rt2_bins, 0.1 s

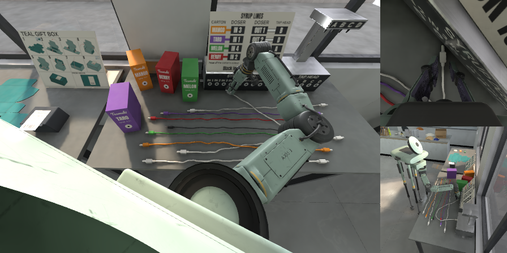R 870 36 46, 15 17 -97, 93 -37 8, 25. Base. Head 24 57. Camera 220 29 554, 50 22 -84, 41 -91 0

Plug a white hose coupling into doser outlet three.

0 128 128 125 128 128 128 202 128 128 128 128 128
